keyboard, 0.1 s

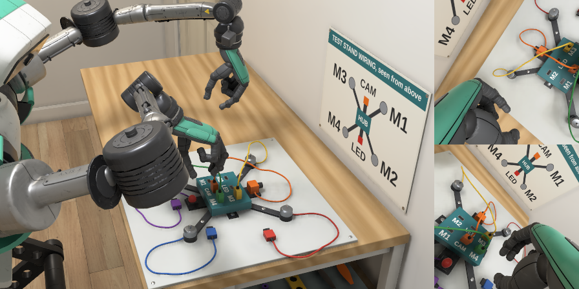R -32 650 970, 9 98 -16, 95 -4 31, 26, tips 15 26 125, 23 67 125, 6 67 126, -10 41 64, -22 40 57. L -5 599 1197, -58 82 1, -82 -58 -1, 16, tips 15 -25 124, 16 -69 126, 6 -44 74, -10 -40 66, -22 -39 59. Base. Camera 779, 0 52 86, 100 0 0

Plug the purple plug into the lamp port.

R> a14 r5 w7 k2 x1 L> x1
